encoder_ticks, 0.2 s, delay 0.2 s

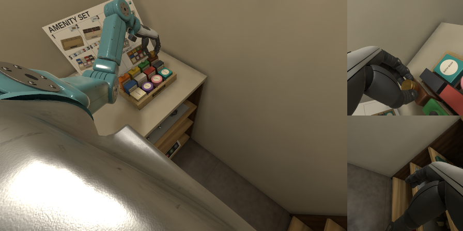R joints -46 -1 9 104 -22 -22 42, 138 -321 684, 0 0 -100, 88 -48 0, 96, tips 15 -12 123, 21 106 124, 4 106 125. L joints 35 33 25 73 39 -87 -41, 509 527 974, -1 2 -100, -97 23 1, 17, tips 16 -32 124, 24 -63 125, 5 -64 125. Torso joints 380. Base. Head 40 58. Camera 97 44 1422, 40 34 -85, 65 -76 0
1528,2034,2152,3232,1801,1802,2521,96,15,-12,123,21,106,124,4,106,125,2441,2422,2328,2881,2487,1055,1577,17,16,-32,124,24,-63,125,5,-64,125,380,0,0,2048,2505,2710

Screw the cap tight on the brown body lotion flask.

1528,2034,2152,3233,1800,1802,2520,96,15,-12,123,21,106,124,4,106,125,2670,2509,2185,2484,2632,968,1104,2,16,-55,115,22,-51,121,5,-50,119,380,0,0,2048,2504,2710
